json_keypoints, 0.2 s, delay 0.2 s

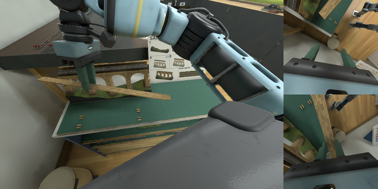R 461 22 264, -20 21 -96, -81 51 28, 25. L 503 248 320, 0 0 -100, -100 0 0, 70. Base. Head -26 50. Camera 188 -33 474, 58 -28 -77, -43 -90 0
{"right": {"points": [485.0, -3.2, 378.6, 479.7, 10.9, 257.5, 442.9, 33.9, 270.2]}, "left": {"points": [503.1, 247.5, 439.7, 458.5, 247.8, 319.6, 548.1, 248.2, 319.8]}, "base": [0.0, 0.0, 0.000], "head": [-0.447, 0.873]}

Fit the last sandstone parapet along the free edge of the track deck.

{"right": {"points": [534.3, -21.1, 386.1, 509.5, 15.2, 272.8, 485.9, 37.8, 291.5]}, "left": {"points": [502.1, 244.6, 440.0, 473.0, 245.0, 319.9, 532.6, 244.7, 320.2]}, "base": [0.2, -0.1, 0.000], "head": [-0.445, 0.873]}
